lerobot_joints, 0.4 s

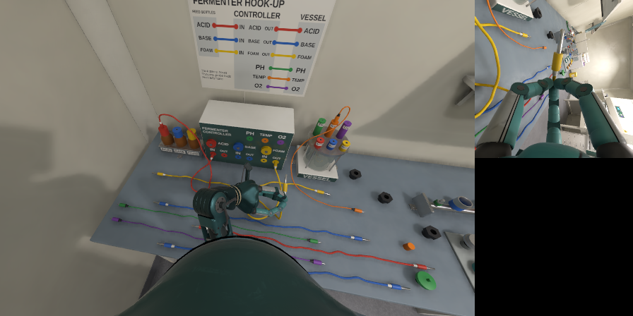R joints -17 -1 143 -49 -108 107, 343 -141 169, 1 -95 -32, -77 -21 61, 1, tips 0 -11 153, 7 4 153, -7 4 152. Torso joints 657. Base. Camera 105 -1 695, 61 -1 -79, -1 -100 0
{"j1.pos": -16.9, "j2.pos": -1.0, "j3.pos": 143.2, "j4.pos": -48.6, "j5.pos": -108.4, "j6.pos": 106.6, "grip.pos": 1, "thumb_x.pos": 0.0, "thumb_y.pos": -10.6, "thumb_z.pos": 152.6, "index_x.pos": 7.0, "index_y.pos": 4.1, "index_z.pos": 152.6, "middle_x.pos": -7.2, "middle_y.pos": 4.2, "middle_z.pos": 152.2, "t1.pos": 657.2, "forward.pos": 0.0, "left.pos": 0.0, "turn_left.pos": 0.0}

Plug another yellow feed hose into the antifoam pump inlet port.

{"j1.pos": -11.9, "j2.pos": -0.2, "j3.pos": 137.1, "j4.pos": -31.5, "j5.pos": -104.6, "j6.pos": 100.1, "grip.pos": 14, "thumb_x.pos": 0.0, "thumb_y.pos": 12.7, "thumb_z.pos": 138.5, "index_x.pos": -19.9, "index_y.pos": -11.7, "index_z.pos": 130.8, "middle_x.pos": 18.5, "middle_y.pos": -10.7, "middle_z.pos": 132.2, "t1.pos": 657.2, "forward.pos": 0.0, "left.pos": 0.0, "turn_left.pos": 0.0}
